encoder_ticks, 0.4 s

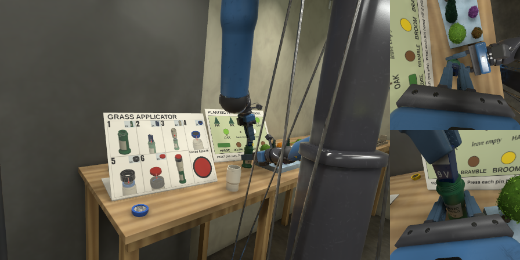R joints -16 -8 65 139 -20 35, 487 -52 51, 83 46 -31, 48 -87 0, 43. L joints -26 14 85 18 -89 120, 483 -57 153, 2 -34 -94, -100 -5 0, 16. Torso joints 845. Base. Camera -559 440 372, 96 -19 -18, -18 -98 7
1871,1954,2787,3629,1825,2446,43,1751,2210,3017,2248,1030,3419,16,845,0,0,2048

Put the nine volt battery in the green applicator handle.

1872,1955,2786,3629,1824,2446,34,1750,2209,2989,2248,1059,3411,0,845,0,0,2048
